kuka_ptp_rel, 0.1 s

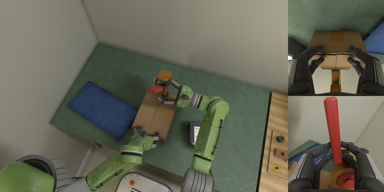R joints -1 -1 62 41 124 -108 19, 548 60 1154, 1 100 0, 89 -1 45, 15, tips 17 -15 146, 18 16 146, -18 19 146, -18 -12 145. L joints -40 -43 49 113 16 -113 -18, 386 55 969, 55 0 -84, 0 100 0, 66, tips 19 41 147, 18 -41 147, -18 -41 147, -18 41 147. Torso joints 763. Base. Camera 183 -72 1901, 38 21 -90, 37 -93 -6

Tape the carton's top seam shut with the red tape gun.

R: PTP_REL {A1 0.00, A2 -3.51, A3 1.37, A4 2.62, A5 0.10, A6 0.03, A7 -0.63}
R: GRIP(0.6)
